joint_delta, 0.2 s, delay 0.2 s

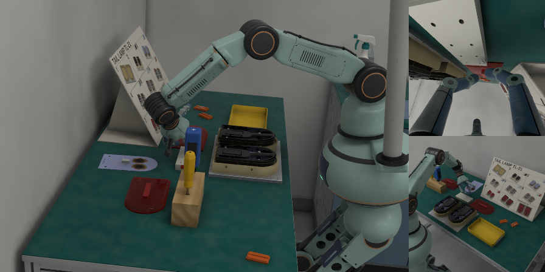R joints -17 58 68 -39 82 74, 525 16 65, -22 -70 -68, 82 -51 26, 79, tips 0 -4 145, 22 13 147, -98 57 126. Torso joints 275. Base. Camera 321 1789 871, 7 -91 -40, -99 -10 6

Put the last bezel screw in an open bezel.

R498521486493505559501t500499500i500500500m500500500 B500500500
